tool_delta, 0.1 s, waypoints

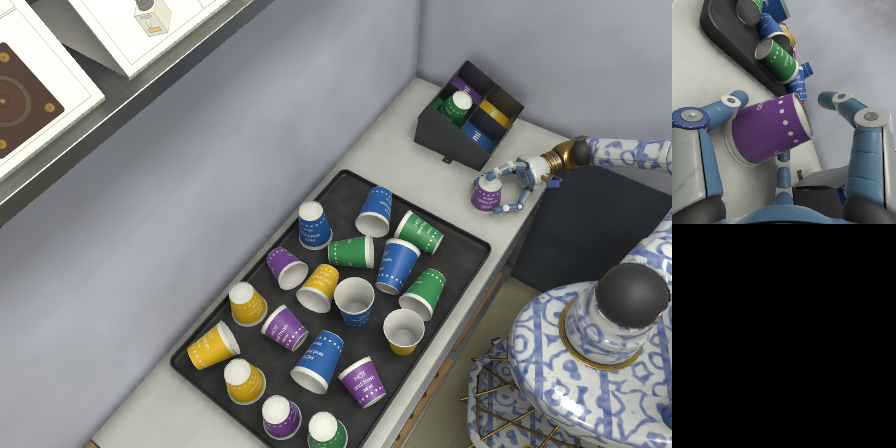R 297 1058 795, -93 9 -35, -35 -51 79, 88, tips 0 -53 147, 44 25 146, -46 26 147. Base. Camera 1111, -6 83 56, 100 7 0

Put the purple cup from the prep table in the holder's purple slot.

R503504505528455500508t500497500i504503500m498502500 B500500500
